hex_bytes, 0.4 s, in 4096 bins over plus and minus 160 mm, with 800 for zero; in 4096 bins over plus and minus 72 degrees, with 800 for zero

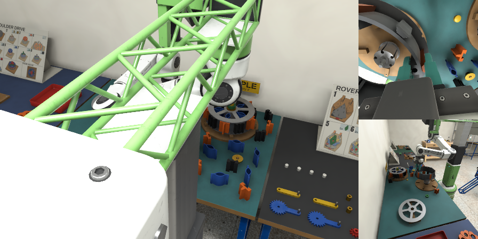R -35 793 1132, 1 100 1, 92 -1 40, 25. Base. Camera 984, 0 60 80, 100 0 0

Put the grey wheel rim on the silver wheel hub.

78376DA96808803756DF6800800800
